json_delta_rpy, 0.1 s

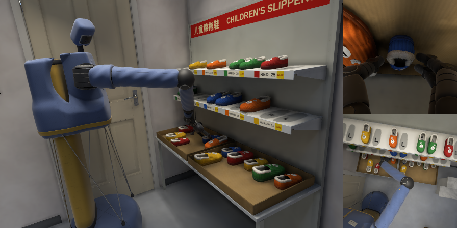R 917 -31 59, 63 7 -77, -11 99 0, 76, tips 0 -50 177, 15 49 179, -15 49 178. Base. Camera 171 -1548 729, 27 93 -26, 95 -31 -9

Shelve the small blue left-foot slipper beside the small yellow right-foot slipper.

{"arm": {"position": {"x": -0.5, "y": -0.1, "z": -4.2}, "rotation": {"roll": 0.0, "pitch": 0.2, "yaw": -0.1}, "grip": 0.51}}
